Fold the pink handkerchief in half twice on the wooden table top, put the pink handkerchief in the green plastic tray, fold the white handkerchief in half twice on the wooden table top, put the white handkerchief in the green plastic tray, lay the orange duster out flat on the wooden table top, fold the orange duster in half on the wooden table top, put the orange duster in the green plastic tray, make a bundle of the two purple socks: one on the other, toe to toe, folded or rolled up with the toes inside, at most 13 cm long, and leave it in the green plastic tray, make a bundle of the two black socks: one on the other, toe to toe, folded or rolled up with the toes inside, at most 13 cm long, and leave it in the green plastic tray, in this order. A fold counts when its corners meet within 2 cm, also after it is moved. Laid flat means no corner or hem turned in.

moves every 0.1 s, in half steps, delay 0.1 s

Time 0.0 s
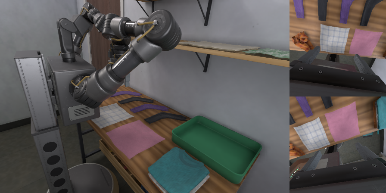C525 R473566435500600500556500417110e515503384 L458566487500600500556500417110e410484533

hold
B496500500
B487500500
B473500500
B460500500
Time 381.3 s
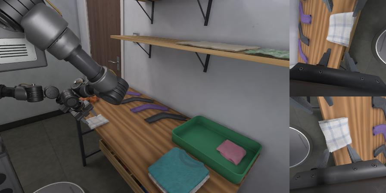C525 R426633446531583547563445555057e471561400 L404633466559575530443565450043e300580423

R474520468521498477500 L498522466509500487500
R465530478519500479500 L488528467513500485500
R465536484515500481500 L484534469515500483500
R476534494513500485500 L487536477513500487500
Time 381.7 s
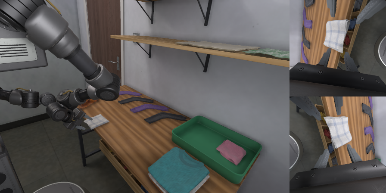C525 R421637440542568560552428545057e461563408 L404637459565568534448572454043e298578419

R490532501509500489500 L499532490509500491500
R503530510 L512528503
R511528513 L517526511
R511518511 L511518509
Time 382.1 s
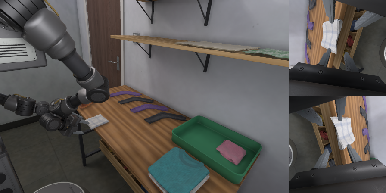C525 R418643440547560565546421540057e450567411 L404644456569561539454579459043e298578419

hold
L500500500
hold
hold
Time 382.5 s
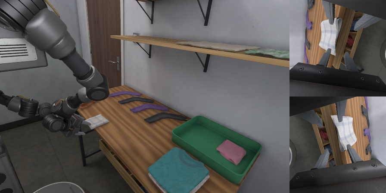C525 R419645441547560565546421540057e449566413 L405646457569561538454578459043e300579420

R502500500
R502500502500500500497
R504500504 L502502504
R503500508500500500497 L503504508
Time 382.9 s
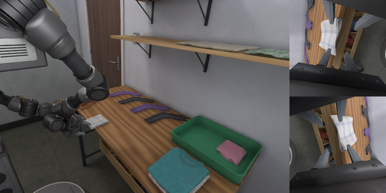C525 R419646441547560564546421540055e449566413 L405646457569561538454578459043e300579420

R507500512 L507506512
R511500517 L509506513
R515500517 L513504515
R519500519500500500497 L517502519
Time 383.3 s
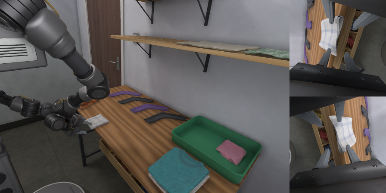C525 R421646444547560564546421540052e449564415 L406647459569561539454578459043e301580422

R523500521 L523500521
R527498524 L527500524
R523500519 L525500522
R517500515 L517498515
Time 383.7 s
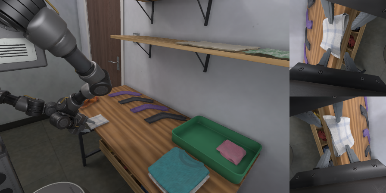C525 R425645448547560565546421541049e451561418 L411647463569561539454578459043e305581425

R508496506 L508494506
R500492500500500500497 L502490500
R496490496 L496486496
R496490496 L496484496
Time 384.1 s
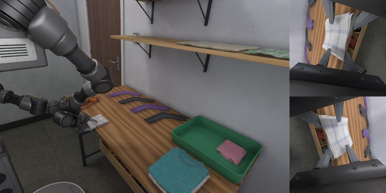C525 R427645450547560564546421541046e452559419 L413646465569561538454578459043e306582426

L498490498500500498500
L500496500
R500500500
hold
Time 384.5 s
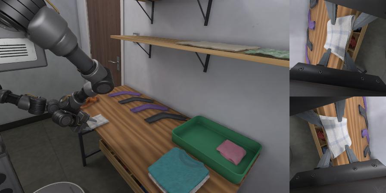C525 R427644449547561564546421541046e453559419 L412644465570561538454579459043e305582425

hold
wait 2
R498500498500500500489 L498500500500500500489
R496502498500500500477 L496502498500500500478
R496504498
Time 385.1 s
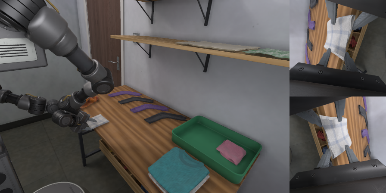C525 R427644449547561564546421541039e453560419 L412644465570561538454579459042e305582425

R496504498500500500479 L496504496500500500475
R496502496
R496502496500500500494 L496504496500500500489
R496502498500500500494 L496502498
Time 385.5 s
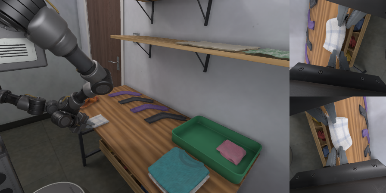C525 R426644448547560564546421540005e452560418 L412645464570560538454579459005e305581425

R496504498 L494506496
hold
L496508498
R500502500498500502490
hold
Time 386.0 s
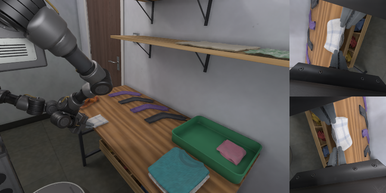C525 R425644448547560565546421540004e452561418 L411644464571559539455580459003e304581425

hold
hold
hold
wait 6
R500494500e516488505 L498496500498502506500
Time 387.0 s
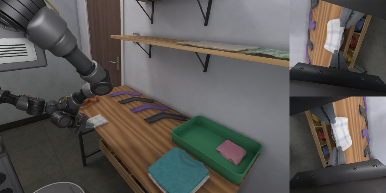C525 R426644448547560564546421540004e452561418 L411644464571559539456580459003e304581425

R502482502498500504500e528486502 L500486502
R506474504 L504476504496500506500
R509470509498498504500 L510470507
R509466509496500504500 L511466509498500504500
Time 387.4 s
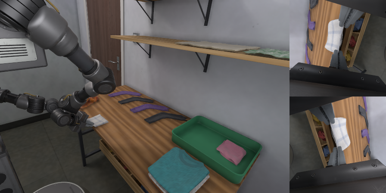C525 R426641448546562564547422541003e456559418 L412642464569562538453578458003e304581425

R511466509496500506500 L511464511496500506500
R515464513494500508500 L515462513494500508500
R521460519493500510500 L521458517491500509500
R527456524491500511500 L527456524491500511500
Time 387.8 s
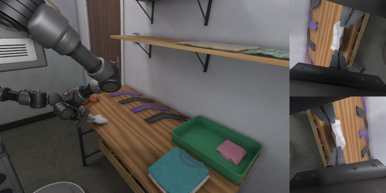C525 R428634450544565562550425544003e464555416 L414635466567565536450575456003e306582424

R530454526491500511500 L530454526489500511500
R532452528489500511500 L532454528489500511500
R532452528489500511500 L534452530489500511500e568508508
R534452532491500511500 L536452532491500511500e575506515
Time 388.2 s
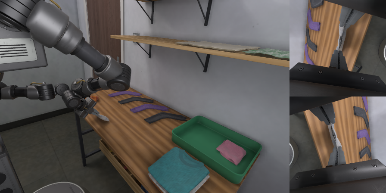C525 R434625456538573557555433549003e476552408 L420626471561573531445567451003e315583426

R534452534493500512500 L536452532491500511500e573510543
R530456532493500510500 L532458530491500509500e560512568
R528460530494500508500 L528464530491500509500e556508572
R524462528496500506500 L524468528494500508500e554502568
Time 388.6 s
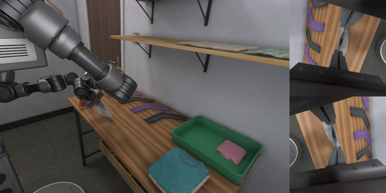C525 R441615462531580551561442554003e475564386 L427615478555579525440559447003e331586437

R524460530498500504500e393582453 L526464526496500506500e553500574
R528460530496502504500e366582465 L526464528496500506500e553498586
R530462528496502504500e362564489 L528464530496500506500e550492591
R526462526e381540512 L526466530496500506500e545486587
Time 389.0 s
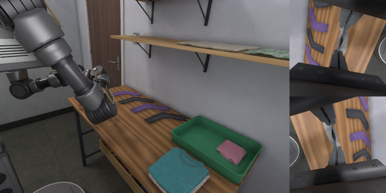C525 R447608468528583549563446556003e450579380 L433608484552582523437555445003e341585453

R524466526498502502500e402524526 L522470525e539486577
R520470525498502502500 L521472523498500504500e532486564
R517472521498502502500 L519474521498500504500e527484550
R515474519498500502500 L517476519e526486538
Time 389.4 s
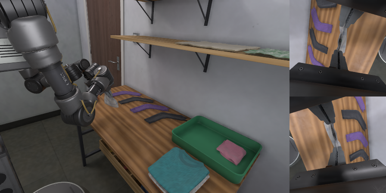C525 R452602473526584547564448557003e433582385 L437602489550584521436552444003e348582467

R515478517 L515480515498500502500e522488529
R511482515498502502500 L511484513498500502500
R507488508 L507490508498500502500
hold
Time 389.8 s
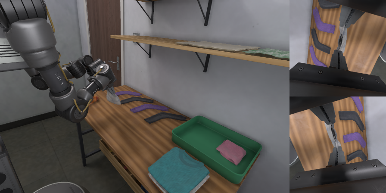C525 R454598476525585546565450557003e427582391 L440599492549585520435551443003e351580471

L500498500
hold
hold
hold
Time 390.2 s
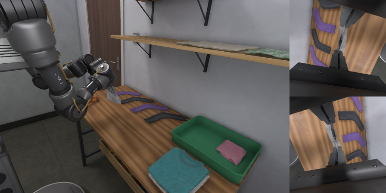C525 R455597476526585546565450557003e426581392 L440598492548585520435550443003e352580472

hold
L500502500
R500500500 L500502500
hold
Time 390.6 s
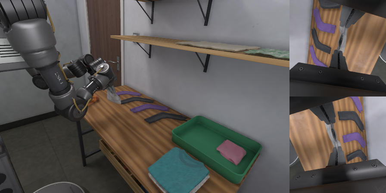C525 R455597476526585545565450557003e426581392 L440598492548585520435550443003e352580472

hold
Re504502494
Re509504487
Re513504483
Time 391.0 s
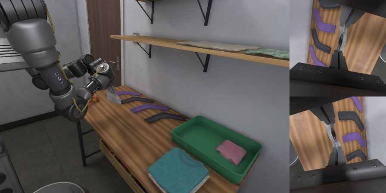C525 R455597476526585545565450557003e427581392 L440598492548585520435550443003e352580471

hold
hold
hold
hold
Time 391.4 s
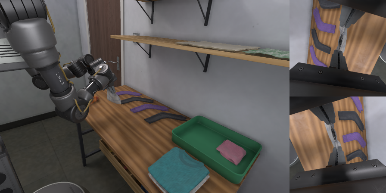C525 R455598476526585545565450557003e428582390 L440598492548585520435550443003e352580471

B500500499
B501500493
B501500484
L500500500 B502500473
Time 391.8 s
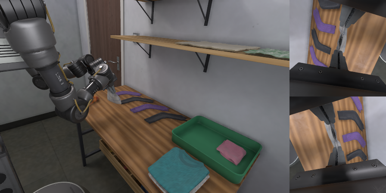C525 R456597475526585545566450556003e428582389 L441598492549585519434550443003e352580471

R502500498 L502500498 B503500464
B504500456
R502500498 B504500449
B504500441
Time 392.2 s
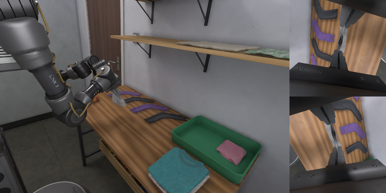C525 R465597465531585542571450549003e428582383 L453598483550585514429550451003e361580472

B505500433
L500500498 B506500428
B506500424
R502500498 L502500498 B506499420
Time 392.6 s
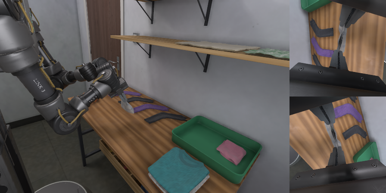C525 R478597445538585535580450534003e427582372 L470598464552585504421550465003e377580472

L500500498500502500500 B506499417
B507499416
B507499415
B507499415
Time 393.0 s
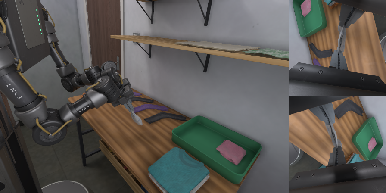C525 R490597412546585524586450511003e420582355 L487598433551585489414550489003e402580464

B506499417
B506499419
B506499422
B506499426
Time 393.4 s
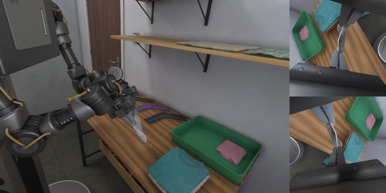C525 R493597386550585513586450493003e413582346 L495598407547585479414550507003e415580457

B506499431
B505500438
B504500445
L500498502 B503500453
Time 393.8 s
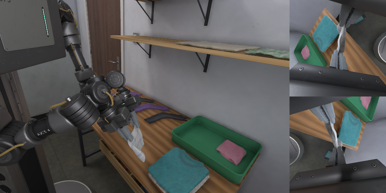C525 R491598361552585503583450477003e405582338 L497598382542585470417550524003e429580446

B503500460
R500500502 B502500469
R500500502 L500500502 B502500478
B501500488
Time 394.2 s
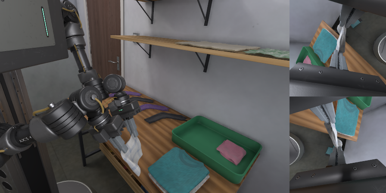C525 R487598348552585498580450468003e399582333 L495598368539585465420550533003e436580438

R500498504 L500500504500498500500 B503500496
B510500500
R502500502 L502500502500500500500 B522500501
B534500501
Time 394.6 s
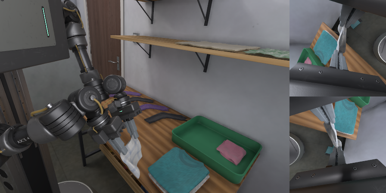C525 R488597347552585497580450467003e399582332 L497598366539585465420550533003e439580437

B546500502
B555500502
B562500502
B565500501
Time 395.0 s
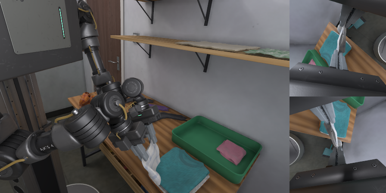C525 R509597341552585497580450467003e416582327 L517598360539585465420550533003e455580431

B568500501
B567500501
B562500501
B557500500
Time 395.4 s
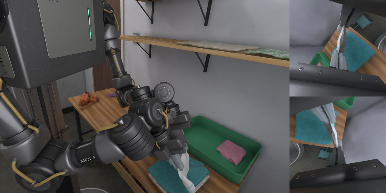C525 R536598333552585497580450467003e443582319 L544598353539585465420550533003e482580424

B549500500
B539500500
B526500500
B514500500
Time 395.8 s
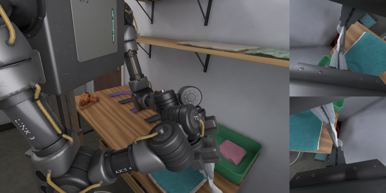C525 R554598327552586497580450467003e463582313 L562599347538586465420550533003e502580418

B504500504
B501500513
B503500526
R502500502 L502500504 B505500539
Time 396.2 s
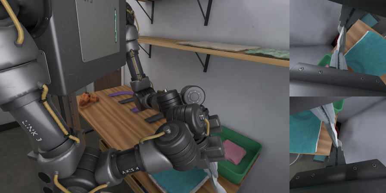C525 R556597330552585499581450469003e467582313 L564598350540585466419550531003e505580418

B507500551
R506502502500498500500 B509500562
B510501570
L498498504 B510501576
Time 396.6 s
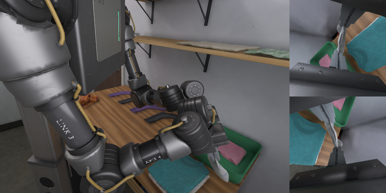C525 R566598348552585507585450483003e479582317 L571598369544585473415550518003e501580426

B510501578
R500500502 L498500502500498500500 B510501579
B510501577
R500500500 B510501573
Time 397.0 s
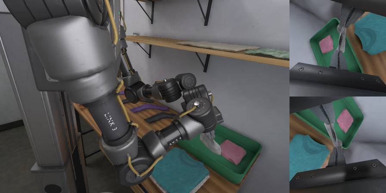C525 R573598377549585519586450502003e495582326 L572598399549585484413550498003e492580438

B509501566
B508500557
L500498498 B507500548
B505500535
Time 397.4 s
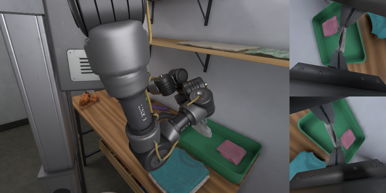C525 R574597401545585527585450518003e507582337 L569598422552585493415550482003e483580447

R500500496 L502500498 B503500522
L500500496
R498498496
R500498496
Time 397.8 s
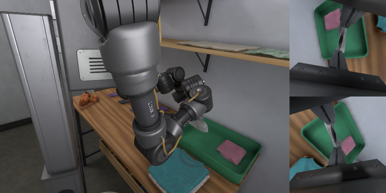C525 R574598408543585530584450523003e511582342 L568598429552585496416550477003e479580450

hold
hold
hold
hold
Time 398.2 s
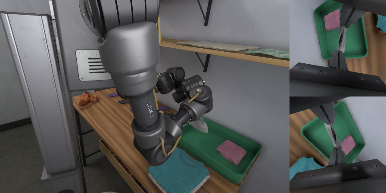C525 R574597408543585530584450522003e511582342 L568598429552585496416550477003e480580450

hold
hold
hold
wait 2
Le484506497
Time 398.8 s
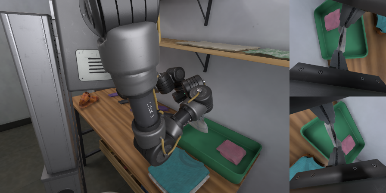C525 R574597408543585530584450522003e511582342 L568598428552585496416550477003e480580450

Le474510494
Le470512492
Le475510490
Le477508490
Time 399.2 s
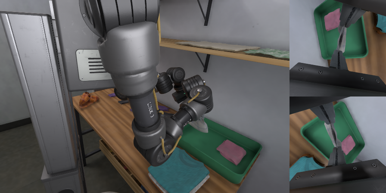C525 R574597408543585530584450522003e511582342 L568598428552586496416550478003e476581449

Le481506491
Le483506489
hold
Le487504487
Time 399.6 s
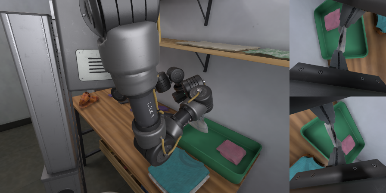C525 R574597408543585530584450522003e511582342 L568598428552585496416550477003e472582447

hold
Le491504485
R506500502500498500500 L504500502500498500500
R512502507500496500500 L510502507500496500500
